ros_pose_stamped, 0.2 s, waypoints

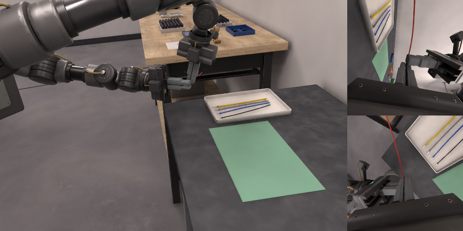R 578 -369 135, -6 25 -97, 25 -93 -26, 1. L 555 -367 124, 25 -97 0, 0 0 100, 3. Camera -179 -920 494, 68 57 -46, 61 -79 -8
right_pose: {position: {x: 0.5777, y: -0.3694, z: 0.1346}, orientation: {x: -0.983, y: -0.131, z: 0.015, w: 0.129}}
right_gripper: {position: 0.0013}
left_pose: {position: {x: 0.5548, y: -0.3671, z: 0.1236}, orientation: {x: 0.701, y: 0.090, z: 0.091, w: 0.701}}
left_gripper: {position: 0.0031}

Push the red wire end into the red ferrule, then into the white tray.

right_pose: {position: {x: 0.5767, y: -0.3697, z: 0.1345}, orientation: {x: -0.983, y: -0.131, z: 0.017, w: 0.129}}
right_gripper: {position: 0.0000}
left_pose: {position: {x: 0.5557, y: -0.3667, z: 0.1232}, orientation: {x: 0.701, y: 0.093, z: 0.094, w: 0.701}}
left_gripper: {position: 0.0141}
